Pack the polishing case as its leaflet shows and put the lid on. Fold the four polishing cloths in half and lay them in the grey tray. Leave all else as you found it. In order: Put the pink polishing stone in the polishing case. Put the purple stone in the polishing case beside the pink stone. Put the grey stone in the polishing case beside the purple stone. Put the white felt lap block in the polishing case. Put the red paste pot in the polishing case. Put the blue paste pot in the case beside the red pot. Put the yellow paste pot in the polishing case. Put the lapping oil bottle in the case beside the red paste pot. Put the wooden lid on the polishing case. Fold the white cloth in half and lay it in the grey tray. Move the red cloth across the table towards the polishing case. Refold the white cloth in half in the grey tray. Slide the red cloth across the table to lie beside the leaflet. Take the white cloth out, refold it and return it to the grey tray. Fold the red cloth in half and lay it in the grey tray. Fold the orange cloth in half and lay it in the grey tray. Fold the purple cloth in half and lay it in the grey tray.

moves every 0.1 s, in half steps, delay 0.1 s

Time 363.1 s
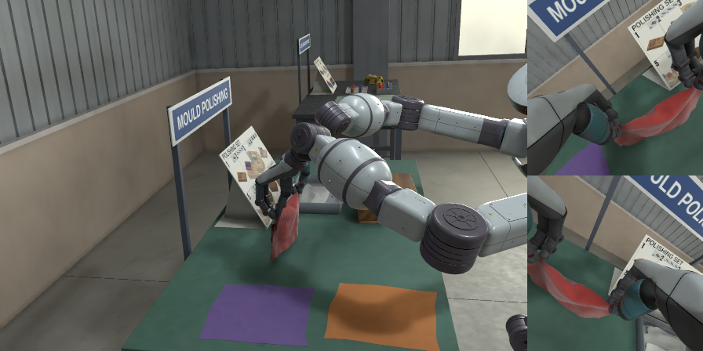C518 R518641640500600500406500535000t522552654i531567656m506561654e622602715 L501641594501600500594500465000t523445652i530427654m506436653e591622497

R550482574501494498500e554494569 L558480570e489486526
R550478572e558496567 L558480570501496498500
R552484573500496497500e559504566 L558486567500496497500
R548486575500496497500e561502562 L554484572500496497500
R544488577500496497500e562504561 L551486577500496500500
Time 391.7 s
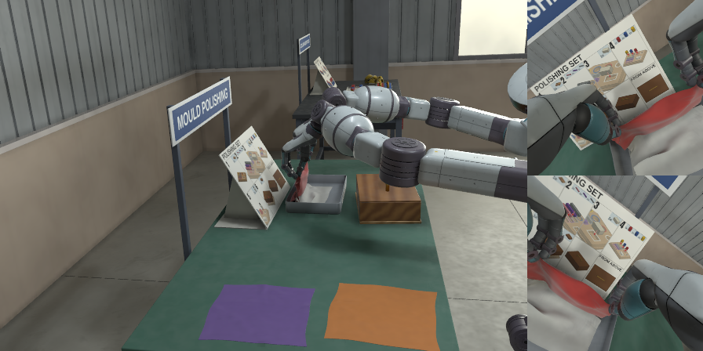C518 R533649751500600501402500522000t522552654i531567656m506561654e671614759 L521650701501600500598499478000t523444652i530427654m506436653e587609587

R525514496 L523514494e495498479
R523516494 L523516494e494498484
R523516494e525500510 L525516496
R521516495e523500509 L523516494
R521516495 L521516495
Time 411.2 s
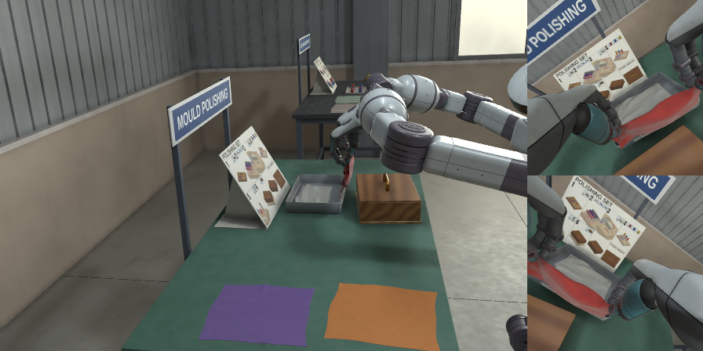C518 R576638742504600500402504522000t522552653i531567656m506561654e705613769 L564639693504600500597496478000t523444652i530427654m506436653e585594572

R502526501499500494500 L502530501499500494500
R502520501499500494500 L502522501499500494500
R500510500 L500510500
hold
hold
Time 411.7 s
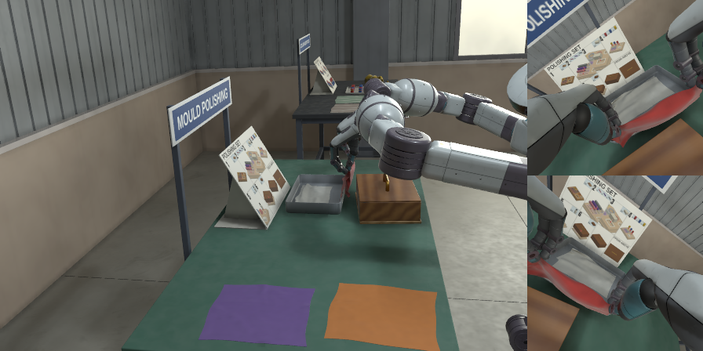C518 R576644742508600498403508522000t522552653i531567656m506561654e705615769 L565645693508600499597492478000t523444652i530427654m506436653e584598572

hold
R497504500 L494506501
R490510503500500497500 L489512502500500497500
R485516504 L483518503499500494500
R481518503499500494500 L481520506499500494500
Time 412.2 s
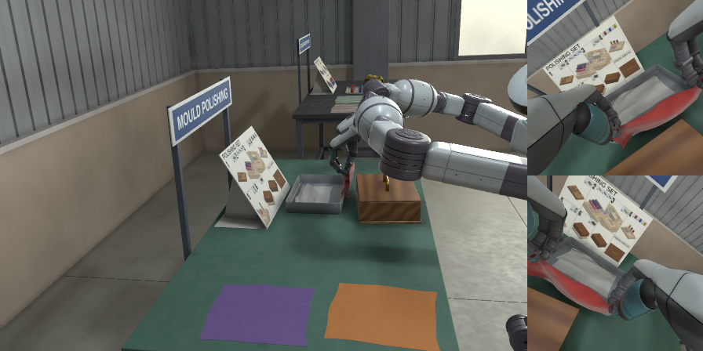C518 R575645742509600498403509522000t522552653i531567656m506561654e704615769 L564646693509600499597491478000t523444652i530427654m506436653e584599572

R479520505499500494500 L479522505499500494500
R479520505499500494500 L479524505499500494500
R479522505499500494500 L478526504499500494500
R479520505499500494500 L478526507499500494500
R478520507499500494500 L477524506499500494500
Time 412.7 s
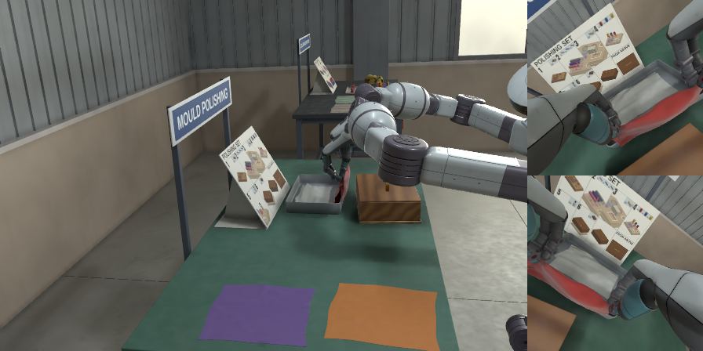C518 R570650743514599497403514521000t522552653i531567656m506561654e698615768 L559652695514599497596485478000t523444652i530427654m506436653e584603574

R477520506499500494500 L477526506497500493500
R478522504499500494500e473496493 L477524506499500494500e501512513
R479522505499500494500 L478526507499500494500e502508511
R479520505499500494500 L479524505499500494500e501514508
R482522505499500494500 L482528505499500494500e500520510
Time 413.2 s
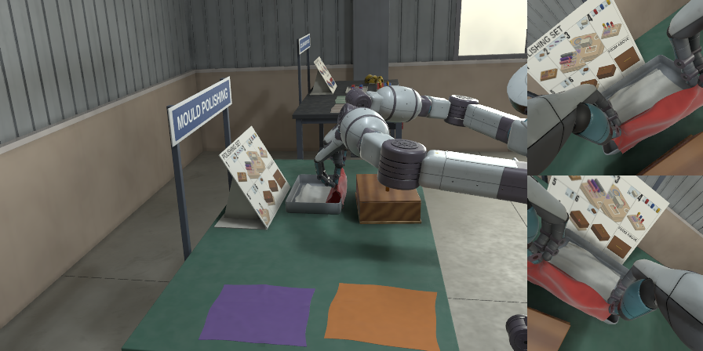C518 R565655745519598496404519521000t522553653i531567656m506561654e692615767 L553658696520598496596480478000t523444652i530427654m506436653e584607577

R482524505499500494500 L483530503501500496500e499520509
R485528504499500494500 L486532502501500496500e499520509
R486526502 L489530502500500497500e500516507
R489528502500500497500 L493532503500500497500
R492526501500500497500 L496530502
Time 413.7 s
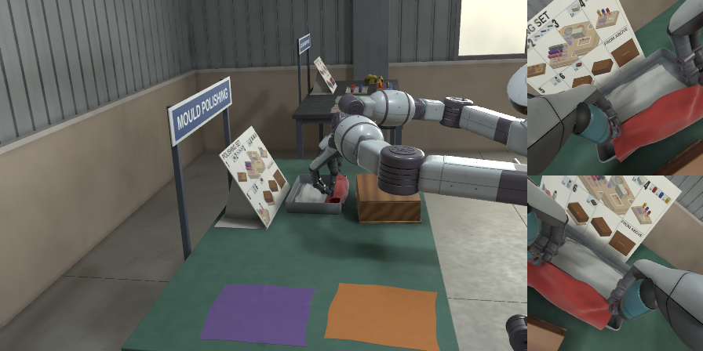C518 R561661746523597495405524521000t522553653i531567656m506561654e686616765 L550666697524597495595475478000t523444652i530427654m506436653e584612580

R493524500 L494528501500500497500
R494522501501500498500 L494524501
R496518502501500498500 L497520500
R496514502500500497500 L499516502
R497508500 L500512500
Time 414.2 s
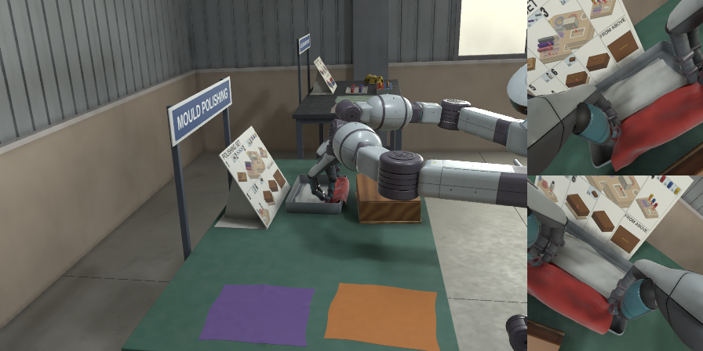C518 R560667746525597495406526521000t522553653i531567656m506561654e684618765 L549672697526597495594474479000t523444652i530427654m506436653e584616581

hold
L500502500
hold
R500500500
hold
L500500500500500497500
hold
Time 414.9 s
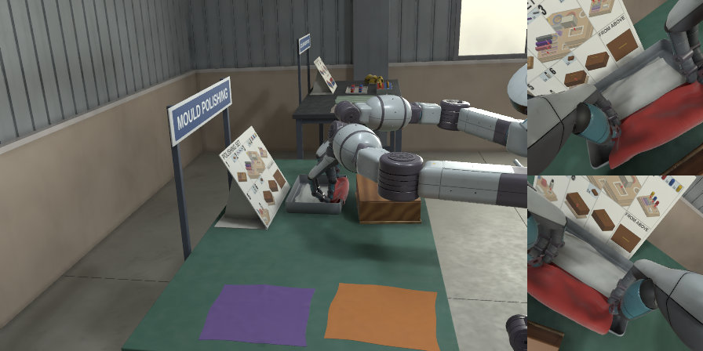C518 R559667746526596495406526521000t522553653i531567656m506561654e683618764 L549673697525597495594474479000t523444652i530427654m506436653e584617581

hold
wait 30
R500502500 L500502500
R500504500 L500506500
R500506500 L500510500
R500508500 L500512500
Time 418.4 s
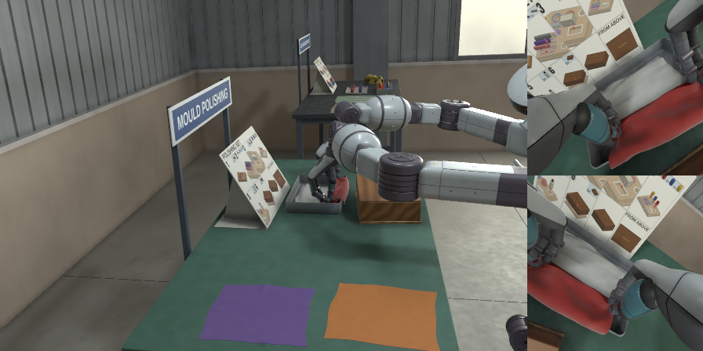C518 R559668746526596495406526521000t522553653i531567656m506561654e683619764 L549673697527596495594473479000t523444652i530427654m506436653e584617581

R500508500 L500510500
R500506500 L501508498
hold
L500502500
hold
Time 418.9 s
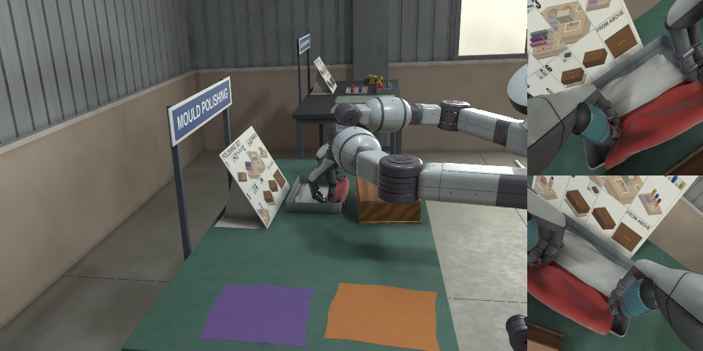C518 R559669746526596495406526521000t522553653i531567656m506561654e683619764 L549676697527596495594473479000t523444652i530427654m506436653e584618581

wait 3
L500502500
hold
L500504500
L500504500
hold
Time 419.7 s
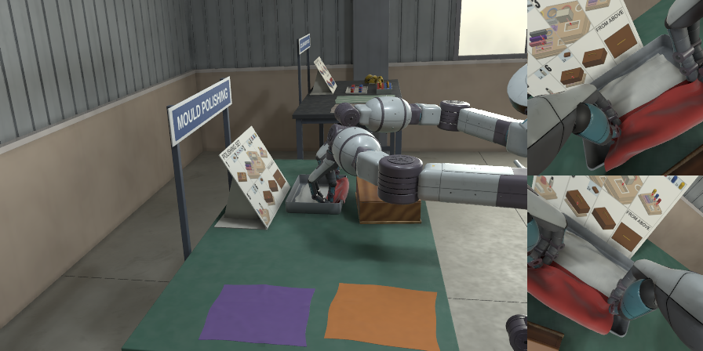C518 R559669746526596495406526521000t522553653i531567656m506561654e683619764 L549676697527596495594473479000t523444652i530427654m506436653e584619581

L500504500
hold
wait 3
L496502499
L493502500
L490504500
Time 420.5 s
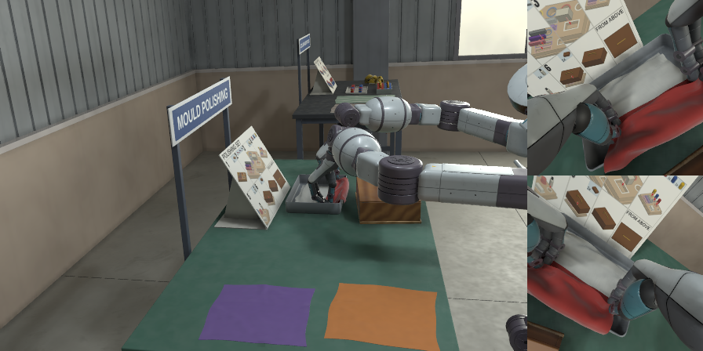C518 R559669746526596495406526521000t522553653i531567656m506561654e683619764 L548677697527596495594473479000t523445652i530427654m506436653e584619581

L493504500
L493502500
L491504499
L490504500
L491504499
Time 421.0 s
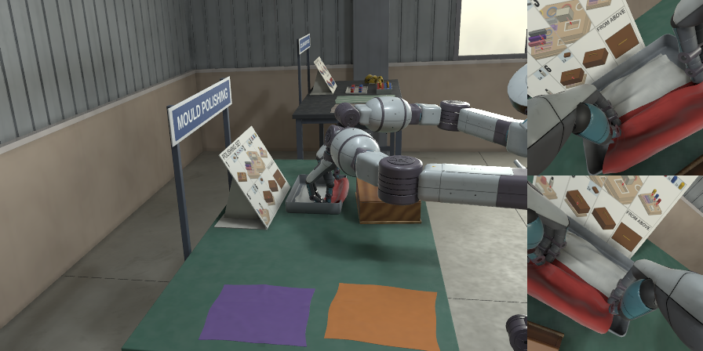C518 R559669746526596495406526521000t522553653i531567656m506561654e683619764 L546677697527596495594473479000t523445652i530427654m506436653e584619581

L493504500
L491502499
L493504500
L491504499
L493504500
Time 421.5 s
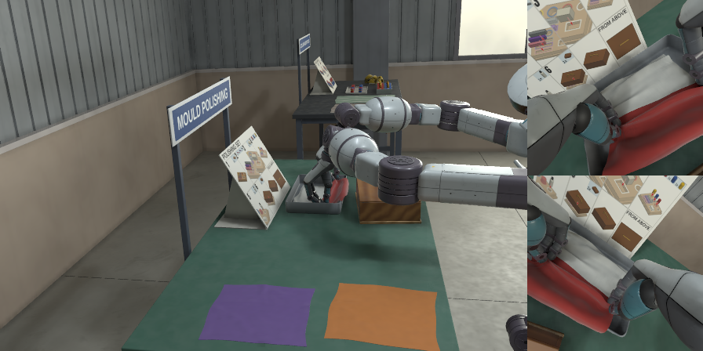C518 R559669746526596495406526521000t522553653i531567656m506561654e683619764 L545677697527596495594473478000t523445652i530427654m506436653e584620582

L490504500
L492504501
L491504499
L491504499
hold
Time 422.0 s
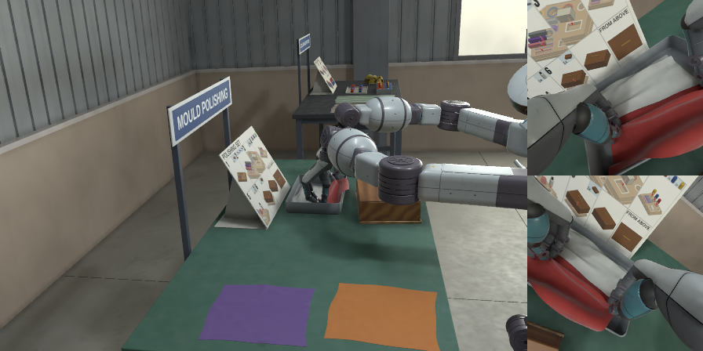C518 R559669746526596495406526521000t522553653i531567656m506561654e683619764 L543677697527596495594473478000t523445652i530427654m506436653e585620582

hold
hold
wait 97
R500494500502500501500 L498496499500500503500
R498484499502500504500 L498486499
R497470498500500507500 L501470498501500506500
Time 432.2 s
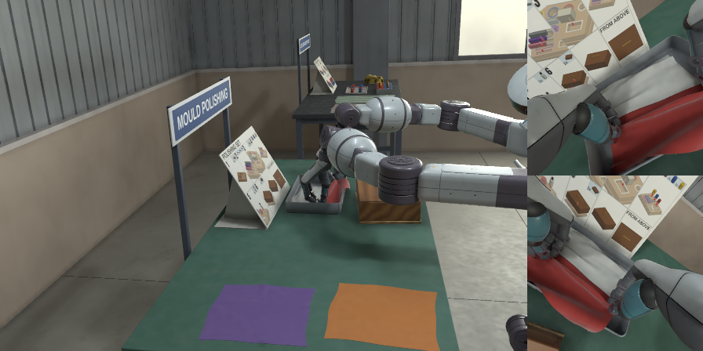C518 R559669746526597495406526521000t522553653i531567656m506561654e683619764 L542676697526596495594474478000t523445652i530427654m506436653e584620582

R495460497501500508500 L503458500501500508500
R495448497502500511500e510480502 L503444500502500511500
R493438495502500514500 L503436500502500511500
R494428498504500515500 L504424498502500511500
R493424500504500515500 L506418499504500512500e501452488
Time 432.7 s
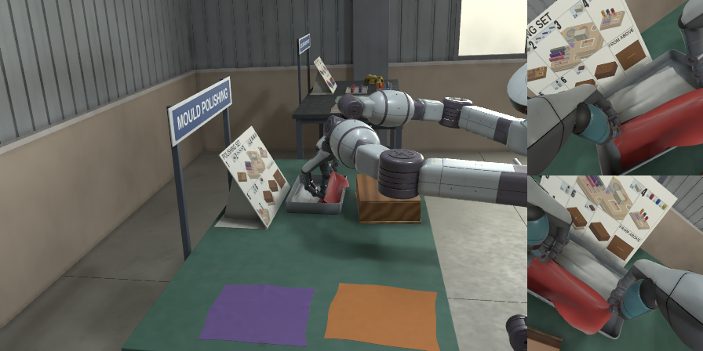C518 R558658745517598496404518521000t522553653i531567656m506561654e686616765 L542665697519598496596481478000t523445652i530427654m506436653e584614580

R490416500504500515500 L504412498502500514500e504444488
R489418495502500514500 L502412497502500514500e505444489
R483420479502500514500 L502410494502500514500
R479438461504502512500 L499416484504500512500
R472458442e471482489 L488432465502500511500
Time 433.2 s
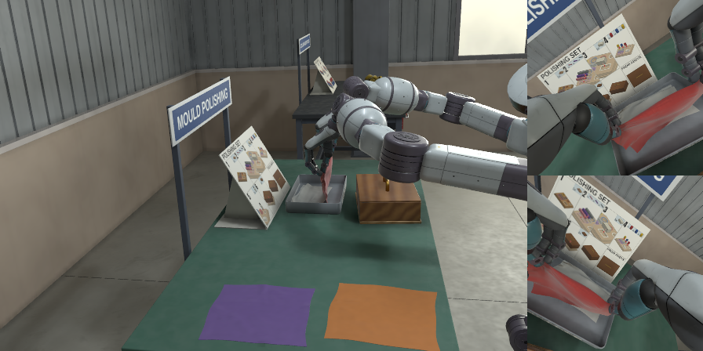C518 R555638744505600499402505522000t522553653i531567656m506561654e686612765 L543644696507600499597493478000t523445652i530427654m506436653e585601577

R469480429501500506500 L477450442501502508500
R466494423500500503500 L468472427
R466502420e451490480 L467492421e488500426
R467500421e452484478 L467502418e489504424
R469500422500502500500 L465500417e492502424
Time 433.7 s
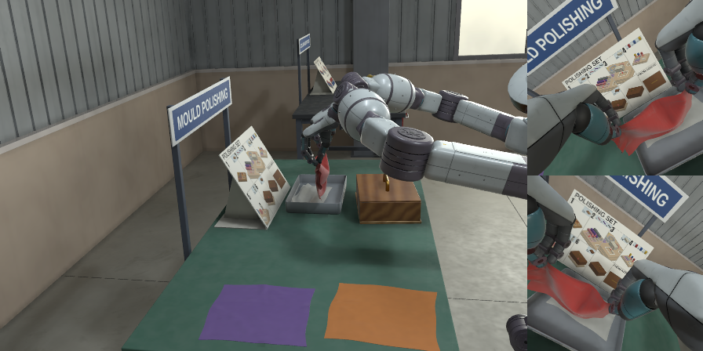C518 R547633727500600500403500522000t522553653i531567656m506561654e677609761 L537633682501600500597499477000t523445652i530427654m506436653e583596563

R470498421 L467496418e495504423
R470500418 L467498418e497508424
R470502421 L465502417500502500500e498508426
R467498421 L464498419
R470502421500502500500 L467504418
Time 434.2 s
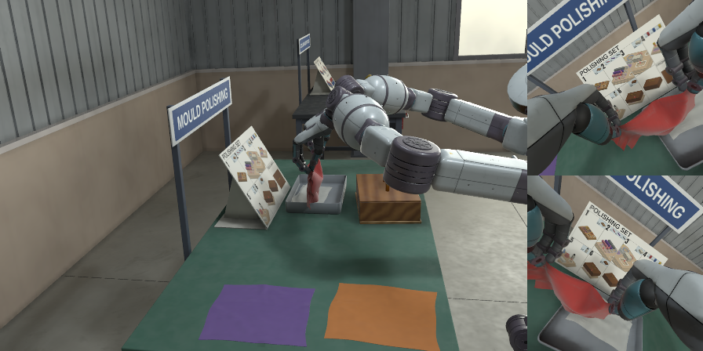C518 R539632707500600500403500523000t522553653i531567656m506561654e664605755 L529633662500600501597500476000t523445652i530427654m506436653e582597544

R471500426 L469500425
R480500452 L480500449
L492500480
hold
R504500505
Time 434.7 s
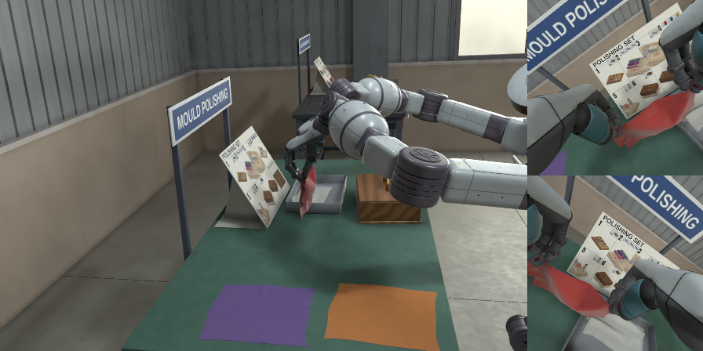C518 R533633692501600501403500524000t522553653i531567656m506561654e654604748 L522633646501600501597499476000t523445652i530427654m506436653e582600532

hold
R500500497
hold
R498500496 L497500498
hold
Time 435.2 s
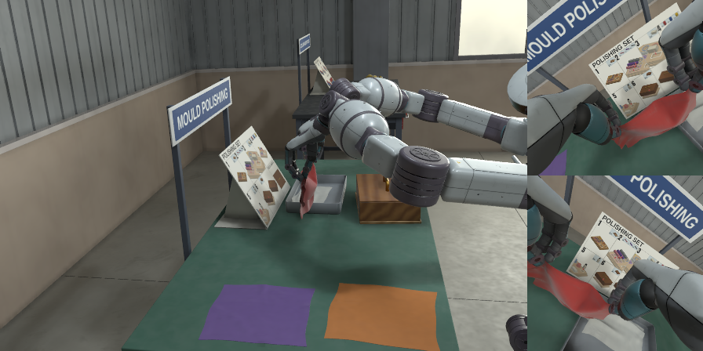C518 R534633693500600500403500524000t522553653i531567656m506561654e654605749 L523633647501600500597499476000t523445652i530427654m506436653e582600532

hold
L501500498
hold
hold
R487498469e480488483 L487500469e506496475
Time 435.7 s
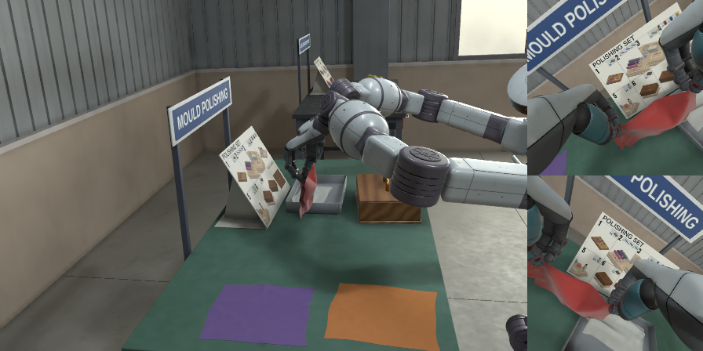C518 R534633692500600500403500524000t522553653i531567656m506561654e654605748 L523633647501600500597499476000t523445652i530427654m506436653e582600532

R476500440e460484467 L473500437500502500500e508500447
R466498415e446486455 L463498413e510502434
R468502414e446492455 L463502410
R469500419500502500500e447490451 L465500417
R469502425e447490451 L467500421
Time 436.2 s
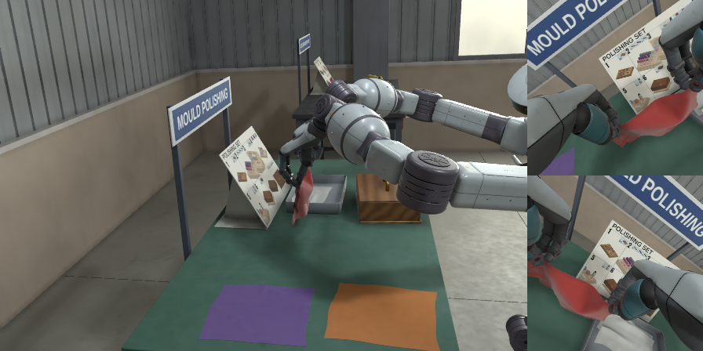C518 R528632678501600500403501524000t522553653i531567656m506561654e645602741 L517633632501600500597499475000t523445652i530427654m506436653e584600520

R471502423e447490446 L467502418
R469494419 L462492418500502500500
R479516422502502501500 L472512414
R484524428 L475514421
R504546449 L494538439e519524445
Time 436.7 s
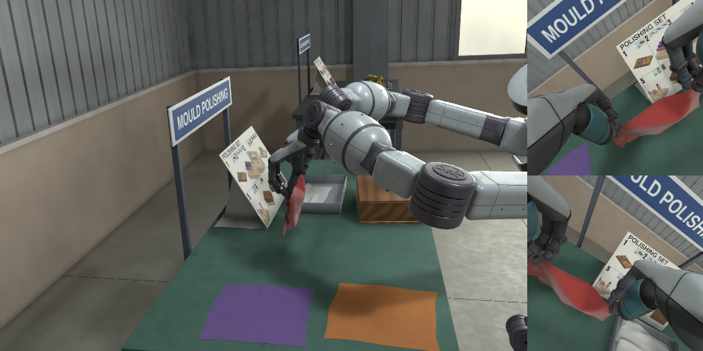C518 R521633659501600500403501525000t522553653i531567656m506561654e633600728 L509633612501600500597499474000t523445652i530427654m506436653e588604506

R523564470e499524504 L516562460e517524451
R541570487e512524521 L537572479
R551566489 L549568486
R558564487 L559568485
R560558484 L560562484
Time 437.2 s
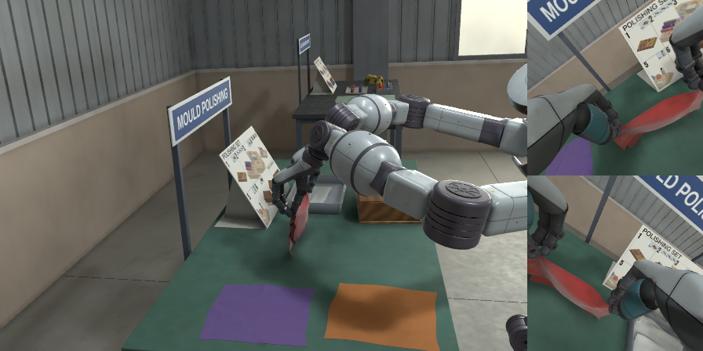C518 R527648651500600500403500526000t522553653i531567656m506561654e632605729 L513647602501600500597499474000t523445652i530427654m506436653e592610494

R561556482e517520521 L563560483
R563556483e518518523 L563558483
R562556485 L566558483
R562554485 L563556483e523518460
R558554484 L560554484
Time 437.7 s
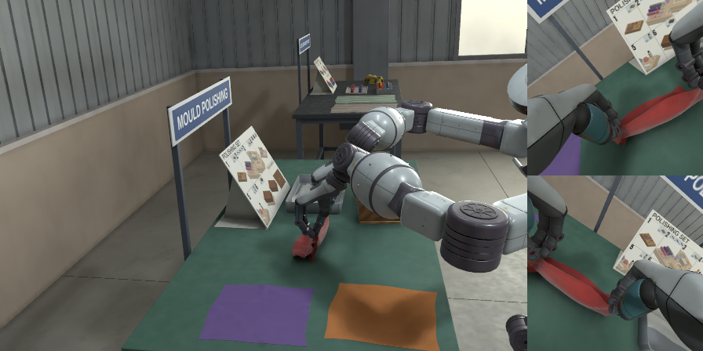C518 R542662646500600500403499526000t522553653i531567656m506561654e636612735 L529662598500600500597500474000t523445652i530427654m506436653e598617484

R554548486 L555550485
R545540488e509512509 L548542487
R539536490 L541538490
R530526492 L532530493
R523524494 L523524494
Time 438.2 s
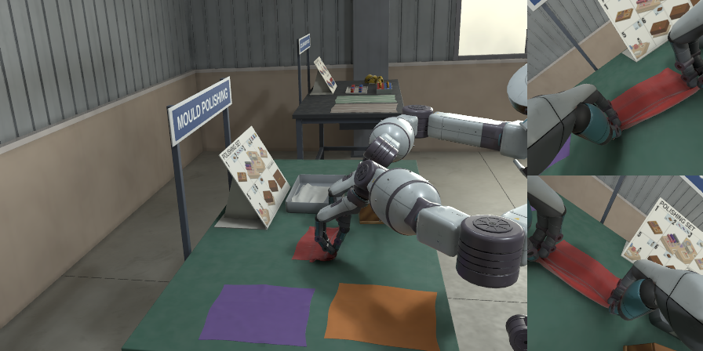C518 R555673643500600500403500525000t522553653i531567656m506561654e639617738 L542674594501600500597500474000t523445652i530427654m506436653e602621477

R512512496 L512512496
L504504498
R500500500
hold
hold
hold
